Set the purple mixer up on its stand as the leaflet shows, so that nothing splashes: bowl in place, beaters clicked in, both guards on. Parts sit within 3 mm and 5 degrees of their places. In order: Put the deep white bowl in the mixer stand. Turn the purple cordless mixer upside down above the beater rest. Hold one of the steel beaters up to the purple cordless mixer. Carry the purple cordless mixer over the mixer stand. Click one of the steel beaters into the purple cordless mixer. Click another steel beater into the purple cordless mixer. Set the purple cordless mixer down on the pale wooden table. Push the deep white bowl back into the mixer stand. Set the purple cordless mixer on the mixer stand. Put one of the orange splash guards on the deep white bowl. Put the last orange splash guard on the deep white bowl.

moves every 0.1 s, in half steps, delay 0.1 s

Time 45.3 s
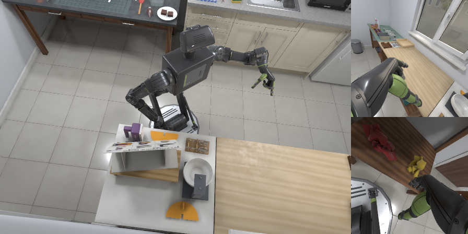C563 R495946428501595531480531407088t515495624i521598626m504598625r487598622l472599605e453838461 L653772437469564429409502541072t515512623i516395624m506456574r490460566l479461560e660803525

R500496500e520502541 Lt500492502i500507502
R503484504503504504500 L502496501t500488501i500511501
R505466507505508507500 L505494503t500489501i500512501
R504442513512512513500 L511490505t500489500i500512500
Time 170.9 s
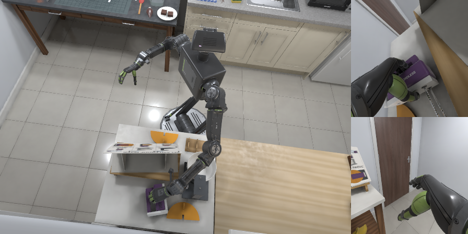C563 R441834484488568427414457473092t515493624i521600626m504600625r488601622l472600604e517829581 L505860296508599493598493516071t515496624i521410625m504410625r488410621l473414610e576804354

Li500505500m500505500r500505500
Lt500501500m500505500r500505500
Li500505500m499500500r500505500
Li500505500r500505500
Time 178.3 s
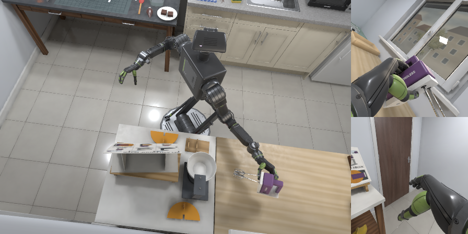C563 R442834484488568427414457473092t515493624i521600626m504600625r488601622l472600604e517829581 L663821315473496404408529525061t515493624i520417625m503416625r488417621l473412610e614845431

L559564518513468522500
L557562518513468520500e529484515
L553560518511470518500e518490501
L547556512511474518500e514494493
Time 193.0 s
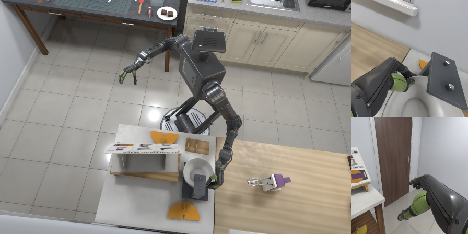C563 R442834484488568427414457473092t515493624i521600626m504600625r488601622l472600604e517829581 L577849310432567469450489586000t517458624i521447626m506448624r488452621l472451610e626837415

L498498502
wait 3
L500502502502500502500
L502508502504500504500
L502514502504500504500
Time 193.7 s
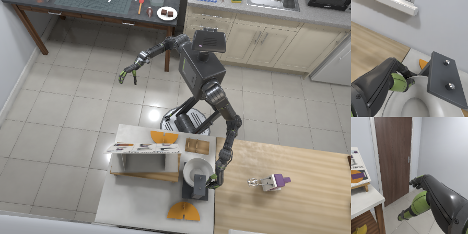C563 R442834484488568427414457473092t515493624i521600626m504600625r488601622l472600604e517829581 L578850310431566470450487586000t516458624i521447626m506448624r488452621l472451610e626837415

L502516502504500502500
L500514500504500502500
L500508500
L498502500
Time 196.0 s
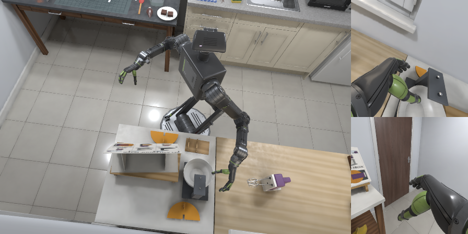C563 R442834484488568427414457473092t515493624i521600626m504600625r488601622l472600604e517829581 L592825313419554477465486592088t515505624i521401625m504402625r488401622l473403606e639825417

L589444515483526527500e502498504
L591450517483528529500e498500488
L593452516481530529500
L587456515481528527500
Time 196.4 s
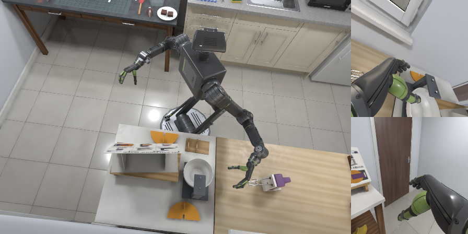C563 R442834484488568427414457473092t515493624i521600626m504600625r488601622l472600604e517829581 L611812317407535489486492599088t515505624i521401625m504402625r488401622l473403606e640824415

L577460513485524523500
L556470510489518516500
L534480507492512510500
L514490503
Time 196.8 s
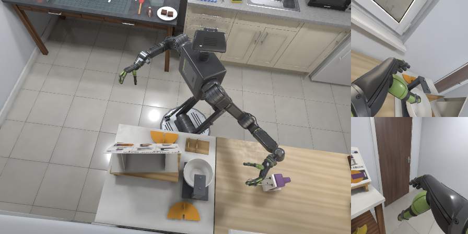C563 R442834484488568427414457473092t515493624i521600626m504600625r488601622l472600604e517829581 L626804320402520502502502600088t515505624i521401625m504402625r488401622l473403606e641820407

hold
hold
hold
hold
B497500500
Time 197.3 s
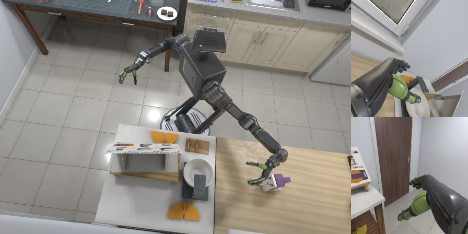C563 R442834484488568427414457473092t515493624i521600626m504600625r488601622l472600604e517829581 L627804320402519503504503600088t515505624i521401625m504402625r488401622l473403606e641820407

B489502502
L500498502500500502500 B477503505
B464505508
B455506509
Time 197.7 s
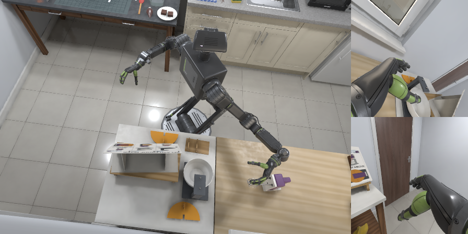C563 R447835485489568427414457472092t515493624i521600626m504600625r488601622l472600604e524829583 L634804322402519502503502600088t515505624i521401625m504402625r488401622l473403606e650820411

B449507510
B447507511
B448507511
B452506510
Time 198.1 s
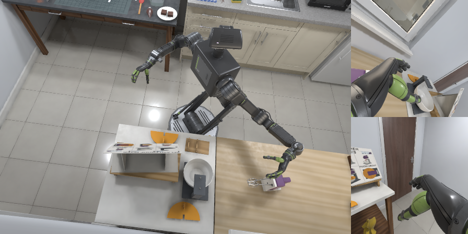C563 R470834489491568427415456470092t515493624i521600626m504600625r488601622l472600604e542829589 L662804332402518499500503600088t515505624i521401625m504402625r488401622l473403606e674820421

B459505509
B468504507
B479503504
B491502502
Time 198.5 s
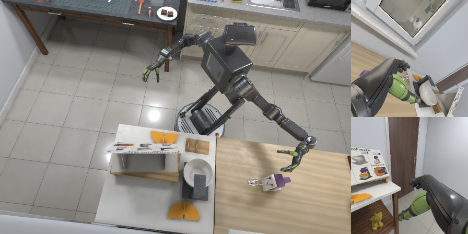C563 R485834492493568427416456468092t515493624i521600626m504600625r488601622l472600604e554829593 L681804340402518497497503600088t515505624i521401625m504402625r488401622l473403606e689820428

B496507502
B492519504
B485533507
B479543510
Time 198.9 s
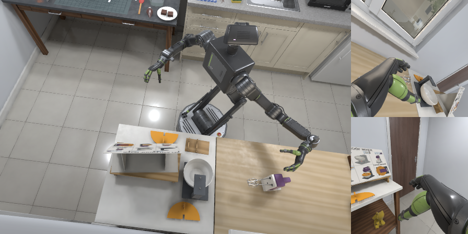C563 R488835488494568427416457467092t515493624i521600626m504600625r488601622l472600604e560829588 L685802339402520496496503600088t515505624i521401625m504402625r488401622l473403606e697820424

B475550512
B474553512
B475551512
L490494503 B478545511
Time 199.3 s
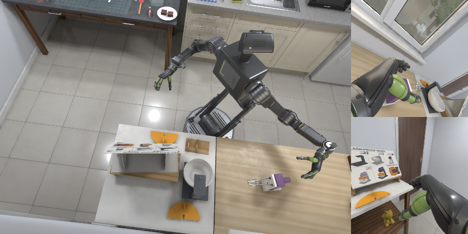C563 R511833470496568427417456464092t515493624i521600626m504600625r488601622l472600604e577829572 L714804327402518492493502600088t515505624i521401625m504402625r488401622l473403606e720820414

B483536508
B489524505
B495510503
hold
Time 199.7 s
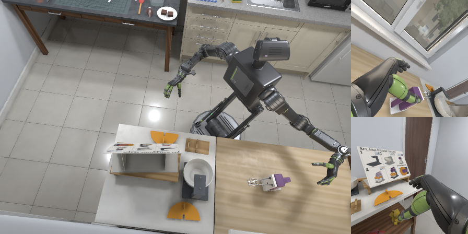C563 R525834458498568427418456462092t515493624i521600626m504600625r488601622l472600604e585829565 L730804320402518490491502600088t515505624i521401625m504402625r488401622l473403606e732820409

hold
hold
hold
hold
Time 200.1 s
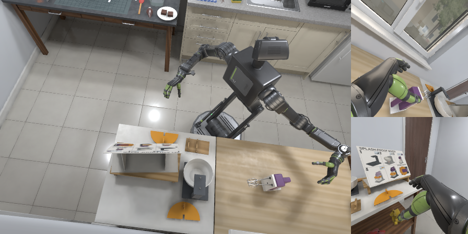C563 R523834460498568426418457462092t515493624i521600626m504600625r488601622l472600604e585829565 L728803322402519490491503600088t515505624i521401625m504402625r488401622l473403606e731820409

hold
hold
hold
E499500
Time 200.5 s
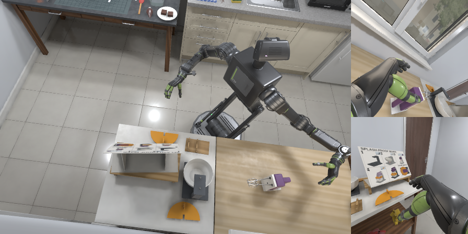C563 R524834459498568426418457462092t515493624i521600626m504600625r488601622l472600604e585829565 L730804321402518490491503600088t515505624i521401625m504402625r488401622l473403606e731820409

E484495
E456486
E425476
E407470
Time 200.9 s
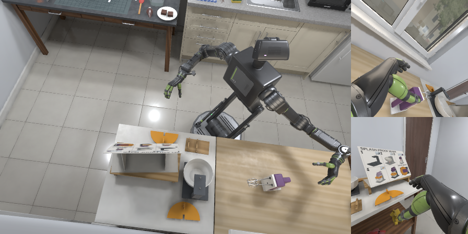C563 R524834459498568426418457462092t515493624i521600626m504600625r488601622l472600604e585829565 L729804321402518490490503600088t515505624i521401625m504402625r488401622l473403606e731820409

E409470
E432478
hold
L498498501
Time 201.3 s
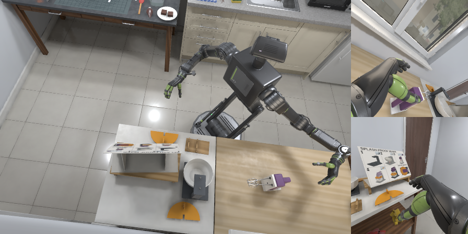C563 R524834459498568426418457462092t515493624i521600626m504600625r488601622l472600604e585829565 L729804321402519490490503600088t515505624i521401625m504402625r488401622l473403606e731820409

hold
hold
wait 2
L498500501
L501514502
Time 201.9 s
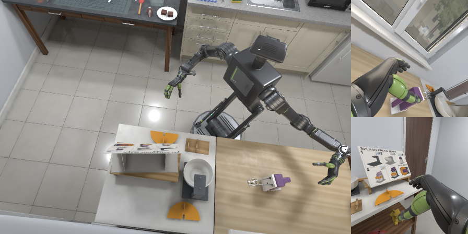C563 R524834459498568426418457462092t515493624i521600626m504600625r488601622l472600604e585829565 L729804321402519490490503600088t515505624i521401625m504402625r488401622l473403606e731820409

L502532504
L500556500
L496576495
L489590494
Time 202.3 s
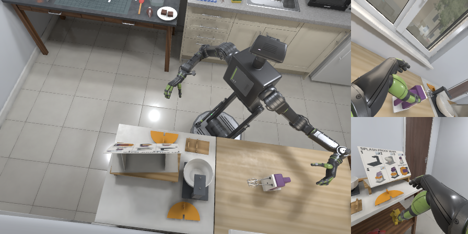C563 R524834459498568426418457462092t515493624i521600626m504600625r488601622l472600604e585829565 L730813321402518490490503599088t515505624i521401625m504402625r488401622l473403606e729823408

L482592494
L474584494
L463574494501502497500
L450556495
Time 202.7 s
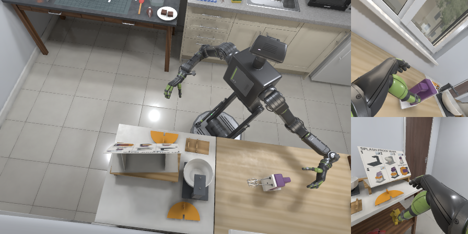C563 R524834459498568427418457462092t515493624i521600626m504600625r488601622l472600604e585829565 L727832320402518490490503599088t515505624i521401625m504402625r488401622l473403606e723829407

L441538494
R498500501 L439522495
L444512495
L457506496
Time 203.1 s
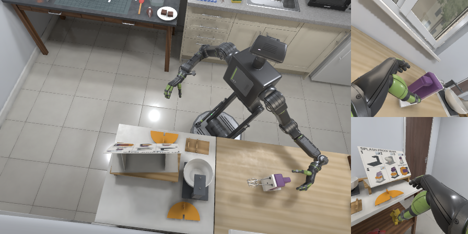C563 R524834459498568426418457462092t515493624i521600626m504600625r488601622l472600604e586829565 L716840318402519490491502600088t515505624i521401625m504402625r488401622l473403606e716835409

L471502497
hold
L495498498
hold
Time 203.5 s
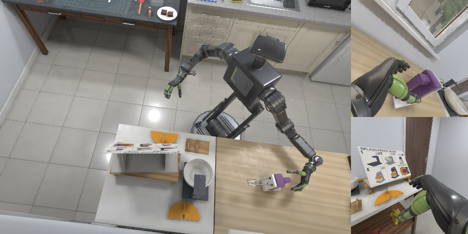C563 R524834459498568426418457462092t515493624i521600626m504600625r488601622l472600604e586829565 L711841318402519490491502600088t515505624i521401625m504402625r488401622l473403606e715837410

hold
L498498501
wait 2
L491500499498500501500
L485502500
L471504499500498500500
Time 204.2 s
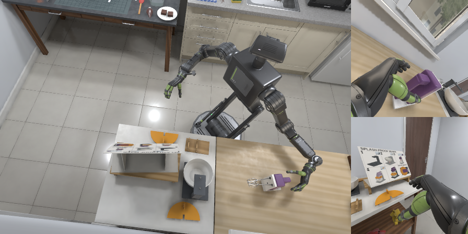C563 R524834459498568426418457462092t515493624i521600626m504600625r488601622l472600604e586829565 L709842318402519490491503600088t515505624i521401625m504402625r488401622l473403606e714838410

L460506497500498500500
L448506496
L444506495
L444508495
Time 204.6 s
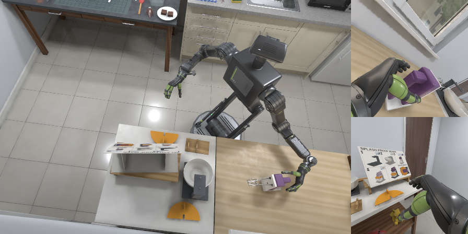C563 R524834459498568426418457462092t515493624i521600626m504600625r488601622l472600604e586829565 L700844317402519489490503599088t515505624i521401625m504402625r488401622l473403606e708841413

L446508494
L455506495
L466504497
L478502498
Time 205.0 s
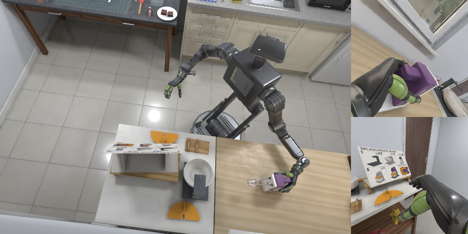C563 R524834459498568426418457462092t515493624i521600626m504600625r488601622l472600604e586829565 L691845316402519489489503599088t515505624i521401625m504402625r488401622l473403606e704844414

L488500498
L493500499
hold
hold
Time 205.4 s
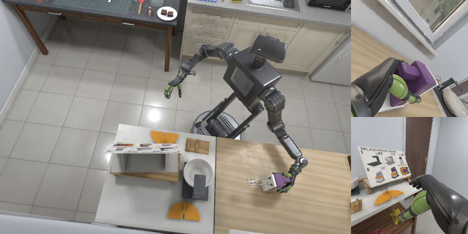C563 R524834459498568426418457462092t515493624i521600626m504600625r488601622l472600604e586829565 L689846316402519489489503599088t515505624i521401625m504402625r488401622l473403606e703845414

hold
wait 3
Lt500494500i500505500m500505500r500505500l500505502
hold
Lt500495500i500505500m500505500r500505500l500505502
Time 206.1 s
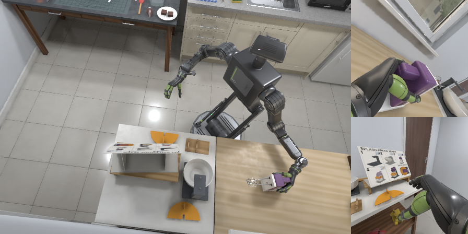C563 R524834459498568426418457462092t515493624i521600626m504600625r488601622l472600604e586829565 L689846316402519489489503599080t515501624i521406626m504405625r488405622l473408608e703845414

Lt500499500i500504500m500505500r500505500l499506501
Li500505500m500505500r500505500l499504500
Li500505500m500505500r500505500l499503500
Li500505500m500505500r500505500l499496499
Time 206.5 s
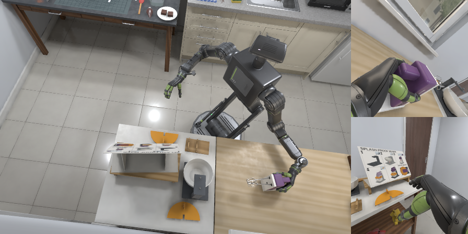C563 R524834459498568426418457462092t515493624i521600626m504600625r488601622l472600604e586829565 L689846316402519489489503599076t515502624i521411625m504411625r488411622l473415610e703845414

Li500505500m500505500r500505500
Li500505500m500505500r500505500
Lt500486501i500505500m500503500r500501500
Lt501465498i499514499m500507499r500503500l500501500
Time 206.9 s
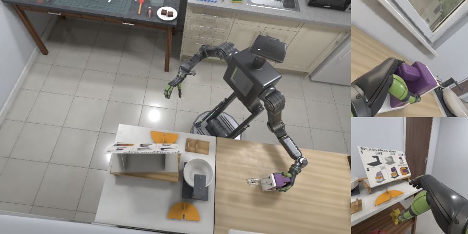C563 R524834459498568426418457462092t515493624i521600626m504600625r488601622l472600604e586829565 L689846316402519489489503599072t515502624i521415625m504414625r488414622l472410609e703845414

Lt503447491i499523497m500512498r500506500l500502501
L500496500t503446489i499526496m500514497l500502501
L499492498t504446488i499528495m500516497l500502501
L499484498r500508499l500501500
L499474498
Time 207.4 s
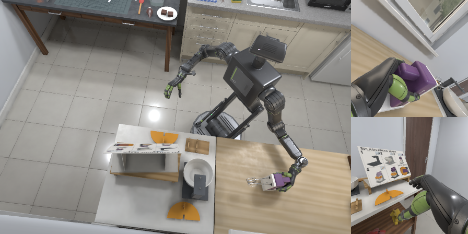C563 R524834459498568427418457462092t515493624i521600626m504600625r488601622l472600604e586829565 L689845316402519489489502599069t515498624i520414625m503414625r487414622l472413610e703844415

L498466501
L499468503r501508500l500502500
L499476503
hold
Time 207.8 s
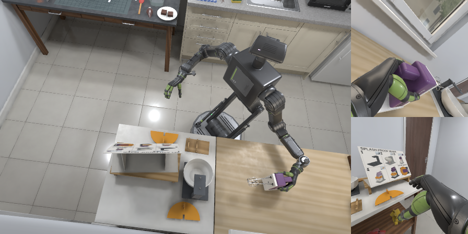C563 R524834459498568427418457462092t515493624i521600626m504600625r488601622l472600604e586829565 L689840316402519489489503599069t515498624i520414625m503414625r487414622l472413609e705844415

hold
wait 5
L499494503
Li501529495l499502500
hold
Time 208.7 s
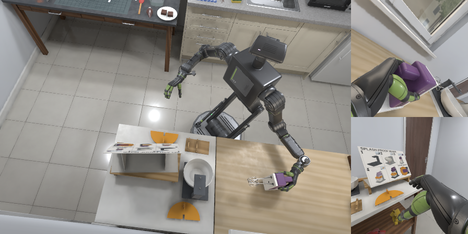C563 R524834459498568427418457462092t515493624i521600626m504600625r488601622l472600604e586829565 L689839316402519489490503599069t515498624i520414625m503414625r487414622l472413609e705844415

hold
L486498502498504501500l500503501
L470500500496510500500
L451490497490516496500
L440478492485520489500
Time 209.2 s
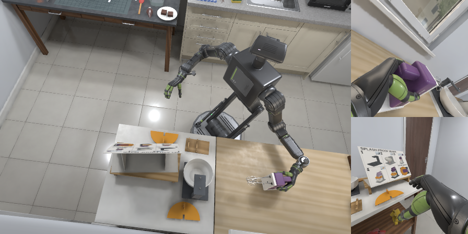C563 R524834459498568427418457462092t515493624i521600626m504600625r488601622l472600604e586829565 L685840316402519494494505600069t515498624i521414625m503414625r487414622l472414609e704844413

L431470490480524484500
L424468490477526481500l499502500
L424466490477526481500
L426466490477528481500
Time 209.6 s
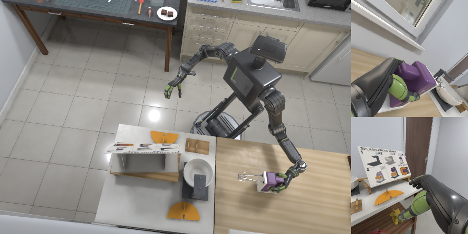C563 R524834459498568427418457462092t515493624i521600626m504600625r488601622l472600604e586829565 L670836314405532508514519597069t515499624i521414625m503414625r487414622l471414609e703843404

L429468491477528481500e503484451
L432470492475526482500t503447488l500503501e502482452
L436470492476524484500
L439470493476524484500
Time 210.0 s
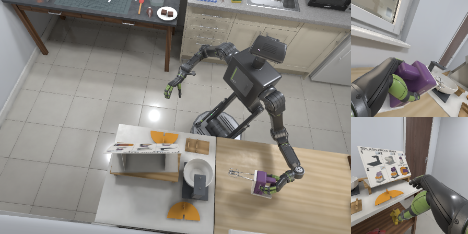C563 R524834459498568427418457462092t515493624i521600626m504600625r488601622l472600604e586829565 L655831312414547520537531588069t515499624i521414625m503414625r487414622l471414609e703839394

L441472494477524481500
L443472493477524481500l500501500
L448472494475524482500
L450472495473524483500
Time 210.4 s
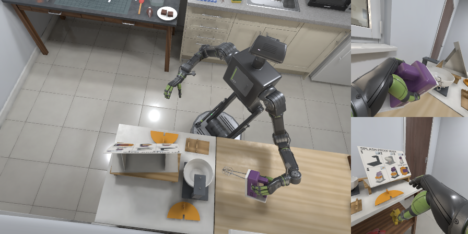C563 R524834459498568427418457462092t515493624i521600626m504600625r488601622l472600604e586829565 L642827311426562526557538573069t515499624i521414625m504414625r487414622l471414609e701834382

L455474497473524483500
L458476498476524484500
L462476498474522485500
L467476499473522483500
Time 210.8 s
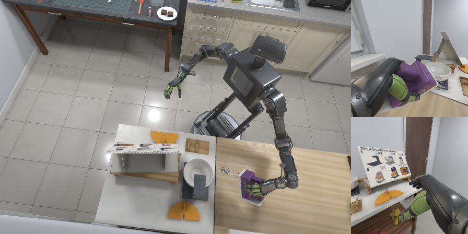C563 R523834459498568427418457462092t515493624i521600626m504600625r488601622l472600604e586829565 L633823309439575526574541553069t515499624i521414625m504414625r487414622l471414609e700828372

L470478500473522481500
L472480501471522482500l500502500
L473480503472522484500
L475480502473522483500
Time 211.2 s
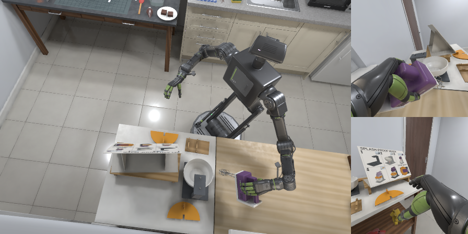C563 R523834459498568427418457462092t515493624i521600626m504600625r488601622l472600604e586829565 L627821309455587518587539531069t516499624i521414625m504414625r487414622l471414609e698821365

L476482504473522481500t501447488l501503500
L478484505471522482500
L481484506472520484500e501464476
L483486505472520484500
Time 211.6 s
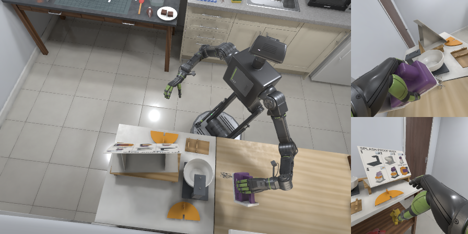C563 R523834459498568427418457462092t515493624i521600626m504600625r488601622l472600604e586829565 L622819308470595506595530509069t516499624i521414625m504414625r487414622l472415609e697813359

L483490507473518483500l500503501
L486492508475516482500
L490496506479514487500
L494502507484510492500
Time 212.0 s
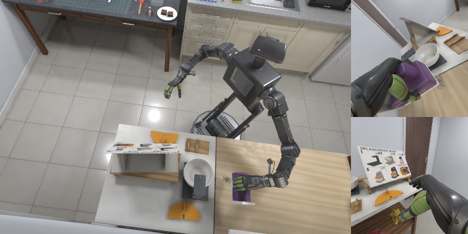C563 R523834459498568427418457462092t515493624i521600626m504600625r488601622l472600604e586829565 L619819309483598492598517492069t516499624i521414625m504414625r487414622l472416609e696808355

L498506505490506496500t500447488m501517497r501508499l501501500
L500504504495502498500
hold
hold
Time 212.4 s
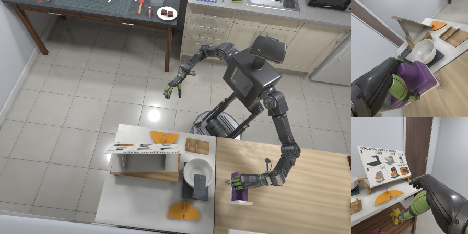C563 R523834459498568427418457462092t515493624i521600626m504600625r488601622l472600604e586829565 L618821309485598487598513487069t516499624i522414625m505414625r488414622l472415609e696808355

hold
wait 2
L502494504497500499500
hold
L500494506
